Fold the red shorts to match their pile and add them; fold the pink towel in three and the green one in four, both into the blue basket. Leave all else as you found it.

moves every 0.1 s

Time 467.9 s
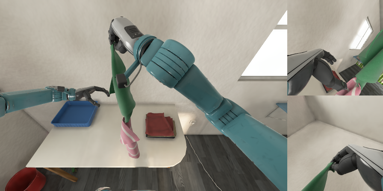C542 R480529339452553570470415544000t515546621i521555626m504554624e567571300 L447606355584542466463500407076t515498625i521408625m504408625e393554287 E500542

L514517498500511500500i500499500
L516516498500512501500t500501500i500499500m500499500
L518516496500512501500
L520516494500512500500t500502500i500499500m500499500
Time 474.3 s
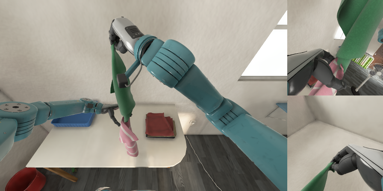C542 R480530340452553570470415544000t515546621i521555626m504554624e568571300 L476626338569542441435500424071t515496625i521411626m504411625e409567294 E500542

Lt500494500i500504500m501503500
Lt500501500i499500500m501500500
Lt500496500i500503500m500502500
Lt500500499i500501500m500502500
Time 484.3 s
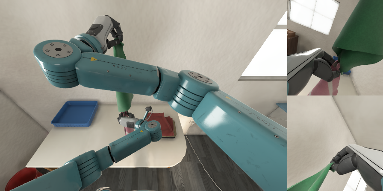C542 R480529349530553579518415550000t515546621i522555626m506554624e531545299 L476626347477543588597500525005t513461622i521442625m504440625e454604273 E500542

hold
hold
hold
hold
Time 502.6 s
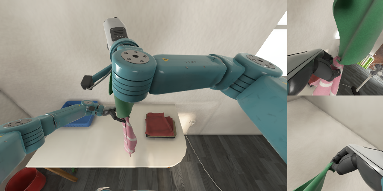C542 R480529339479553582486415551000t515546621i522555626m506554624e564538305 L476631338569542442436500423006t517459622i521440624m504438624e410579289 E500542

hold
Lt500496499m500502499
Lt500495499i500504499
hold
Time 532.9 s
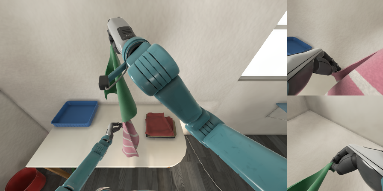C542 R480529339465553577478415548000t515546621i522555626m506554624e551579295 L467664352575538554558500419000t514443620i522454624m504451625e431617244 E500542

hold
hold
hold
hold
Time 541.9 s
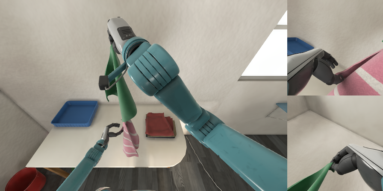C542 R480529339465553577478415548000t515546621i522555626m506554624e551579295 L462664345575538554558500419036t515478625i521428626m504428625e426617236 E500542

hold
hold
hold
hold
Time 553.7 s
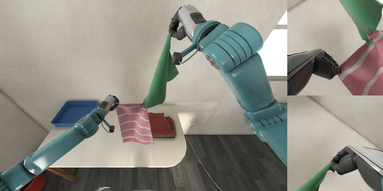C542 R528524355482553583489415552000t515546621i522555626m506554624e593569293 L463615357518574564481567428000t519458624i520445625m506453622e399600256 E500542

hold
R500500500
hold
hold
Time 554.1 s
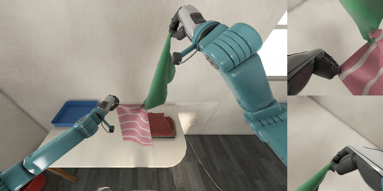C542 R529524355483553583489415552000t515546621i522555626m506554624e593569293 L463615357518574565481567428000t519458624i520445625m506453622e399600256 E500542

hold
hold
hold
hold
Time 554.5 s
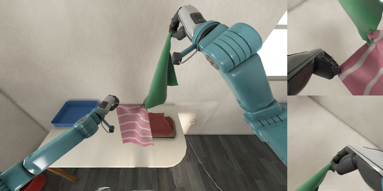C542 R529524355483553583489415552000t515546621i522555626m506554624e593569293 L463615357518574565481567428000t519458624i520445625m506453622e399600256 E500542

L500500500500500501500
hold
hold
hold
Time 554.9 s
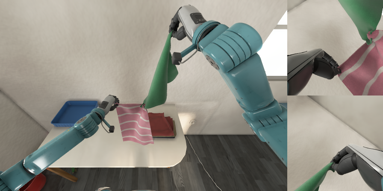C542 R529524355483553583489415552000t515546621i522555626m506554624e593569293 L463615357517574564480567428000t519458624i520445625m506453622e399600256 E500542

hold
hold
hold
hold
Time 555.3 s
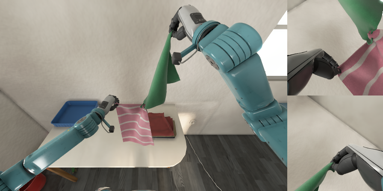C542 R529524355483553583489415552000t515546621i522555626m506554624e593569293 L463615357517574564480567428000t519458624i520445625m506453622e399600256 E500542

hold
hold
hold
hold
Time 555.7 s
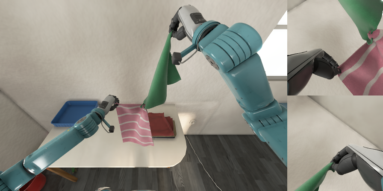C542 R529524355483553583489415552000t515546621i522555626m506554624e593569293 L463615357517574565480567428000t519458624i521445625m506453622e399600256 E500542

hold
hold
hold
hold
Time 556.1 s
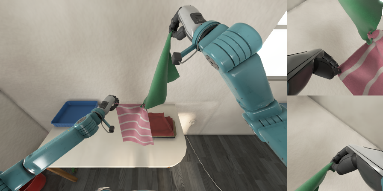C542 R529524355483553583489415552000t515546621i522555626m506554624e593569293 L463615357517574564480567428000t519458624i521445625m506453622e399600256 E500542

hold
hold
hold
hold
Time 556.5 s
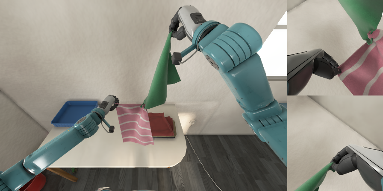C542 R529524355483553583489415552000t515546621i522555626m506554624e593569293 L463615357517574564480567428000t519458624i521445625m506453622e399600256 E500542

hold
hold
hold
hold
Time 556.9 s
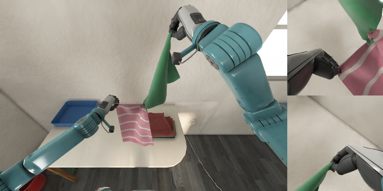C542 R529524355483553583489415552000t515546621i522555626m506554624e593569293 L463615357517574564480567428000t519458624i521445625m506453622e399600256 E500542

hold
hold
hold
hold
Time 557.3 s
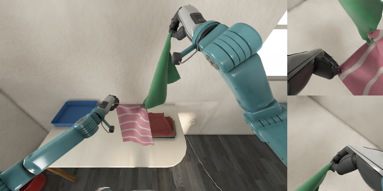C542 R529524355483553583489415552000t515546621i522555626m506554624e593569293 L463615357517574564480567428000t519458624i521445625m506453622e399600256 E500542

hold
hold
hold
hold
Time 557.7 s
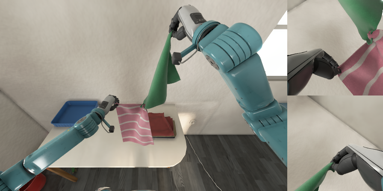C542 R529524355483553583489415552000t515546621i522555626m506554624e593569293 L463615357517574564480567428000t519458624i521445625m506453622e399600256 E500542

hold
hold
hold
hold
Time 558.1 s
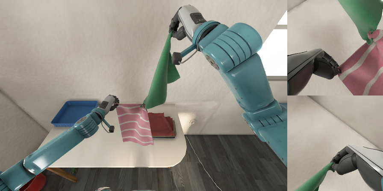C542 R529524355483553583489415552000t515546621i522555626m506554624e593569293 L463615357517574564480567428000t519458624i521445625m506453622e399600256 E500542

hold
hold
hold
hold
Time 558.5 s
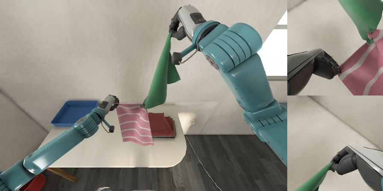C542 R529524355483553583489415552000t515546621i522555626m506554624e593569293 L463615357517574564480567428000t519458624i521445625m506453622e399600256 E500542

hold
hold
hold
hold
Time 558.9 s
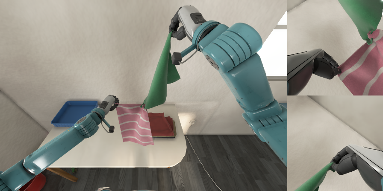C542 R529524355483553583489415552000t515546621i522555626m506554624e593569293 L463615357517574564480567428000t519459624i521445625m506453622e399600256 E500542

hold
hold
B503505500
B508515500
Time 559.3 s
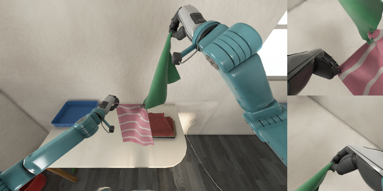C542 R529524355482553583489415552000t515546621i522555626m506554624e593569294 L463615357517574565480567428000t519459624i521445625m506453622e398600256 E500542

B513527500
B519537500
B523546500
B526552501
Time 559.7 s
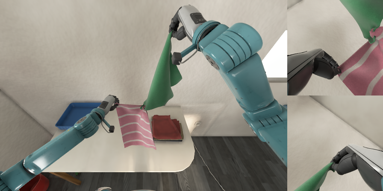C542 R529524355482553583489415552000t515546621i522555626m506554624e596569292 L463615357517574565480567428000t519459624i521445625m506453622e402600254 E500542

B527555501
B528555500
B527553500
B525549500
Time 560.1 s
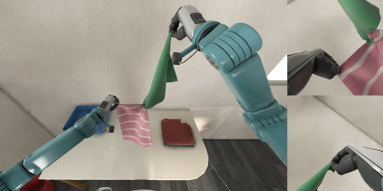C542 R529524355483553583489415552000t515546621i522555626m506554624e597569292 L463615357517574564480567428000t519459624i521445625m506453622e402599254 E500542

B522542500
B517534500
B512524500
B506512500
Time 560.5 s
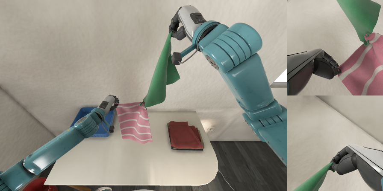C542 R529524355483553583489415552000t515546621i522555626m506554624e595569293 L463616356518574564480567428000t519459624i521445625m506453622e400599255 E500542

hold
hold
hold
hold
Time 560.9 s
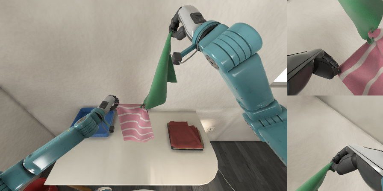C542 R529524355482553583489415552000t515546621i522555626m506554624e592569294 L463615357517574565480567428000t519459624i521445625m506453622e398600256 E500542

hold
B500500500
hold
hold
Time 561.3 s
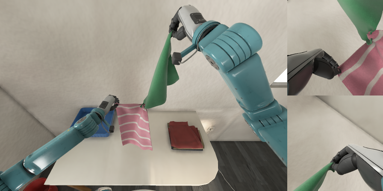C542 R529524355483553583489415552000t515546621i522555626m506554624e593569293 L463615357517574564480567428000t519459624i521445625m506453622e399600256 E500542

hold
hold
hold
hold
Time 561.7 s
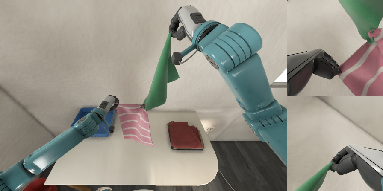C542 R529524355483553583489415552000t515546621i522555626m506554624e594569293 L463615357517574564480567428000t519459624i521445625m506453622e399600256 E500542

R500499510 L501499510501500500500
R499498521 L501499520503499499500
R496498527 L501499526504498499500
R495498528499500500500 L500500527503498499500
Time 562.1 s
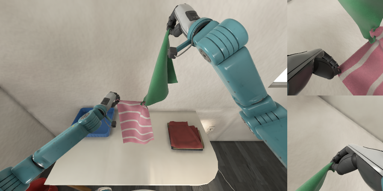C542 R527524364483553583489415552000t515546621i522555626m506554624e591568295 L463615365517572568482570431000t519459624i521445625m506453622e403601259 E500542

R496498527 L500499526503499499500
R497498526 L500499525504499499500
R497498525500500500500 L500499524504499499500
R497498526 L500499525503499500500
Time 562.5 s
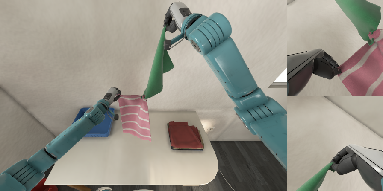C542 R526523375483554582489416553000t515546621i522555626m506554624e587566297 L463615376517568571484573434000t519458624i521445625m506453622e410602265 E500542

R497498526 L500499526503498500500
R496498526e492490506 L499499526504498499500
R496498526499500500500 L500499525504499499500
R497498526 L500498525504499499500
